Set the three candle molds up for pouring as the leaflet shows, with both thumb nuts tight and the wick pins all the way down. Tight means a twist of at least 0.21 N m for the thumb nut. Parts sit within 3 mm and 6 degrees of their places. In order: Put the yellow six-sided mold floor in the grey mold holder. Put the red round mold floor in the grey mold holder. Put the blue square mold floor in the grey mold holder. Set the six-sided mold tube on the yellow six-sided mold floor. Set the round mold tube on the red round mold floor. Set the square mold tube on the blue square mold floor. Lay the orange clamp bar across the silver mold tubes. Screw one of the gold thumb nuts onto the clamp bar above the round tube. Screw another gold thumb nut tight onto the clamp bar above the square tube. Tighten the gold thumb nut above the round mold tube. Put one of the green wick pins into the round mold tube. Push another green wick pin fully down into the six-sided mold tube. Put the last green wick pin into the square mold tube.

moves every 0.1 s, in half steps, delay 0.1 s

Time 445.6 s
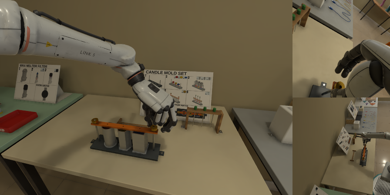C526 R513586359500600499591500458046t521528677i533595678m509596678r486559583l469558576e427497284

R515498496501492498500t502508498m500502500r500498507l500499505
R513498495501494498500t500510499m500501500r500500505l500500504
R514498494500494500500t498510499r500500503l501500502
R513498491500492500500t497510499r500500503l501500502
R512498488500492500500t495509499l501500502
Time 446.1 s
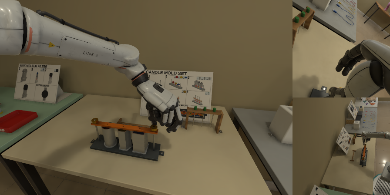C526 R516586359500600500593500463043t527534676i533598678m509598678r486558592l469556582e427497283

R509498487501490498500t493507499r500499502l500500502
R507500486501490498500t492504499
R503500484498492499500t491502499l501499501
R502500483498492499500t489499500
R499500484500490500500t488495501
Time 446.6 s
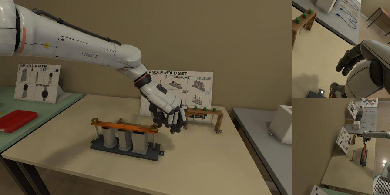C526 R519586357501600499595499469033t524544675i533598678m509598678r486557594l470555584e426497281

R495498487500490500500t491492501
R493500488500492500500t493489502
R493500488500492500500t495487502
R489500490499492502500t496485502
R487500491499492502500t498483502
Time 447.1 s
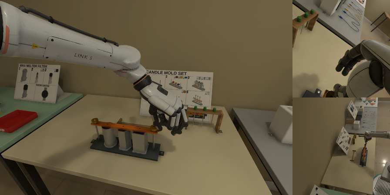C526 R518586354501600499597499477034t515543675i533598678m509598678r486557594l470555584e423496277

R485500495500492500500t501482503
R486500497500492500500t504484502
R487500500500492500500t506487502
R486500502502494501500t509491501
R486500502502494501500t510495501
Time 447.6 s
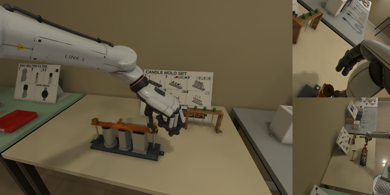C526 R515586353500600499599500484050t515526677i533598678m509598678r486557594l470555584e421496274

R487500505500492500500t510499501
R488498507500492500500t509502501
R489498508500494500500t507505500
R491498509500494500500t506506500
R492498512502494501500t504507499
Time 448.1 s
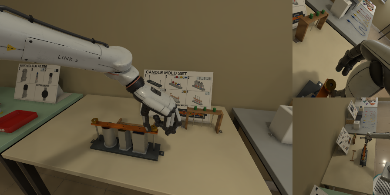C526 R512587354500600499600499490051t522526678i533598678m509598678r486557594l470555584e419496272

R493498514502494501500t504508499
R496498513500492500500t503508499
R497498514501492498500t503508499
R499498515503492499500t502508499
R502498514502494501500t502509499
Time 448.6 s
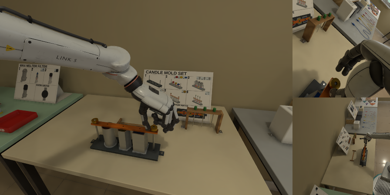C526 R510587358501600499600499497046t523530677i533598678m509598678r486557594l470555584e419496272

R505498513500494500500t502509499
R506498514500492500500
R509498513500492500500t501510499
R511498510501494498500
R512498508501492498500t499510498
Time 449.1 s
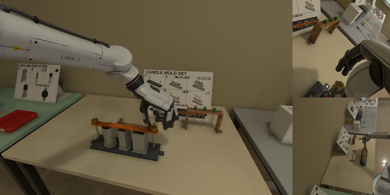C526 R511587361500600499600500503044t525532677i533598678m509598678r486557594l470555584e421496274

R513498506502492501500t498509498
R513498504502492501500t496509498
R515496501501492498500
R514496498501494498500t494507499
R511498496t493506499
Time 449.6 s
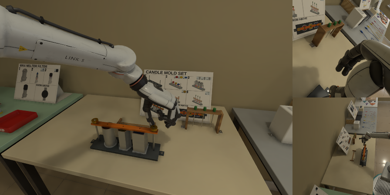C526 R514587363500600500600500510039t526538676i533598678m509598678r486557594l470555584e422496275

R504498495500496500500t492503499
Rt492501499
Rt491500499
Rt491499499
R505498494498496499500t490498499
R511498492498492499500t490498500
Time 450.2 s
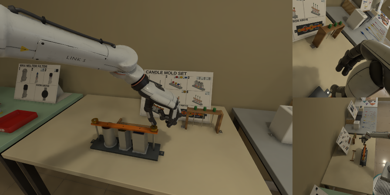C526 R515587364500600500599500511039t524537676i533598678m509598678r486557594l470555584e422496275

R513498491500492500500t489498500
R512498488500492500500
R512500486498490499500t487501499
R511500483498488499500t486503498
R510500480498488499500t483503498
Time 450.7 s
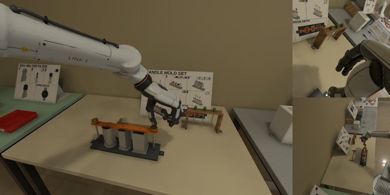C526 R517586364500600500599500517043t528533677i533598678m509598678r486557594l470555584e422496275

R509500478498490499500t481502498
R505500476498488499500t478499499
R499500479500488500500t485492500
R495500487500490500500t493489501
R495498491500492500500t506495501
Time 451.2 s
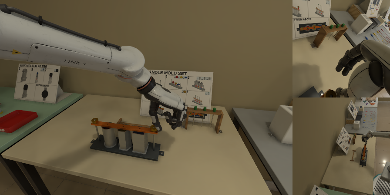C526 R518587359500600499597500525041t507536675i533598678m509598678r486557594l470555584e420496272

R494498490500492500500t509498501
R494498490500492500500t511499502
R493498492500494500500t512498502
R489500495500494500500t511496502
R486500497502494501500t511495501
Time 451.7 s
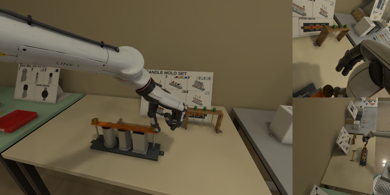C526 R517587357501600499595499531039t517538676i533598678m509598678r486557594l470555584e418496270

R483500498502494501500t510493501
R482500500500494500500t511492502
R482500505500494500500t511490502
R483500507502494501500t512493501
R485502508502494501500
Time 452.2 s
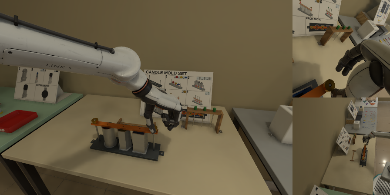C526 R513587357501600499592499538050t522527677i533598678m509598678r486557594l470555584e415496267

R488500510500494500500t509503500
R490498511500494500500t505506500
R490498511502494501500t502507500
R490498511502494501500t500508499
R494498513500494500500t499508499
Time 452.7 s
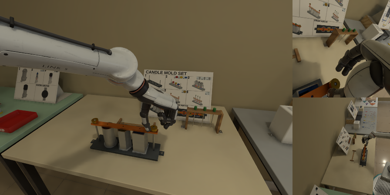C526 R510587359501600500590500544048t527529678i533598678m509598678r486557594l470555584e415496267

R496498513500494500500t498508499
R498498513500494500500t498508499
R500498513502494501500t498509498
R502498514502494501500
R505498513500494500500t498510498
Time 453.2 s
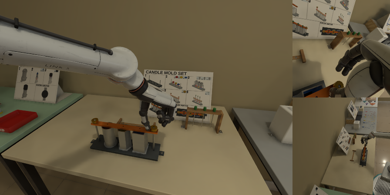C526 R509587362500600500587500549046t524531677i533598678m509598678r486557594l470555584e416496268

R507498512501492498500
R507498512501492498500t497510498
R511496510500492500500t496510498
R513498509500492500500t495510498
R514498507503492499500
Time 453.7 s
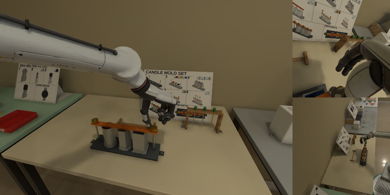C526 R510587366500600499584501555043t526533676i533598678m509598678r486557594l470555584e418496270

R514496503501492498500t493509499
R515496501500492500500t492506499
R514498498500492500500t490502499
R513498495501492498500t489500499
R514498494501492498500t488496500
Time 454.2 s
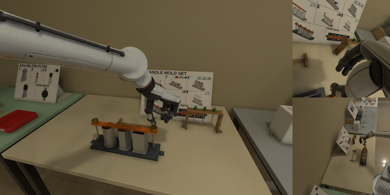C526 R513587367500600500580500560032t524544675i533598678m509598678r486557594l470555584e420496272

R512496493500492500500t489492501
R509496491500492500500t493490502
R505500489500492500500t496488502
R503502488500492500500t497487502
R503502488500492500500t498485502
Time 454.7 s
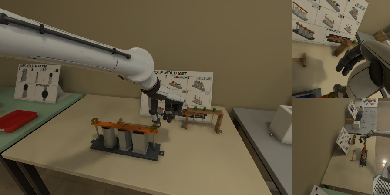C526 R516587366501600500576499565033t518543675i533598678m509598678r486557594l470555584e421496272

R501502485499492502500t498483502
Rt499482502
Rt501481502
Rt505483502
Rt508485502
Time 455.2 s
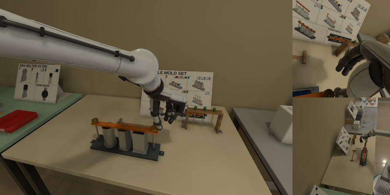C526 R517587364501600500573500568042t513535675i533598678m509598678r486557594l470555584e421496272

Rt510486502
R493502496500500500500t512487502
R490502493500498500500t513487502
R487502489501496503500t514488502
R486502488501494503500t514488502
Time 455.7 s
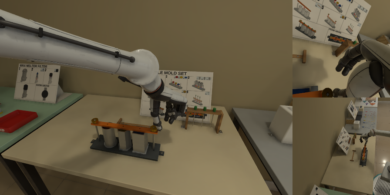C526 R517587363501600500571499571044t516532676i533598678m509598678r486557594l470555584e420496272

R486502488501494503500t514489502
R482502491499494502500t514490502
R481504493499494502500t514495501
R482504496502496501500t512502500
R484502497502496501500t508507500
